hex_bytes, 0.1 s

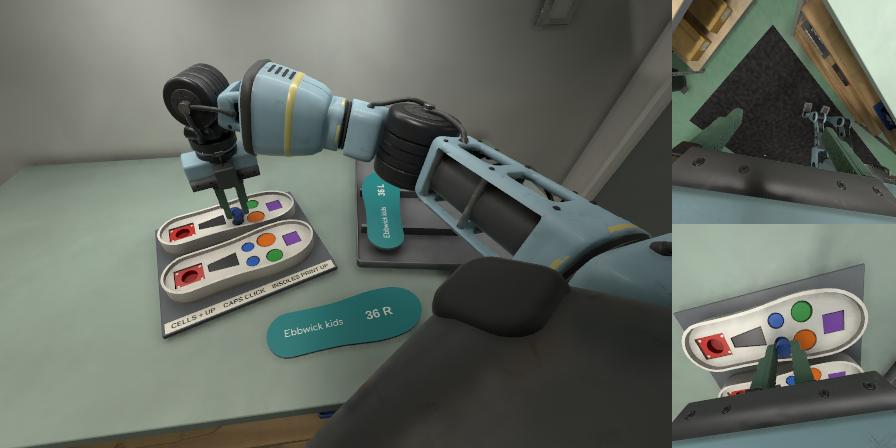R -190 357 415, 1 100 -1, 89 0 45, 20. L -514 102 -225, 0 100 0, 75 0 66, 110. Base. Head -41 44. Camera 422, 0 69 72, 100 0 0

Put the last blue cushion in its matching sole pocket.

7F57FA80C800800800DEE800800800800800800000800800800800800
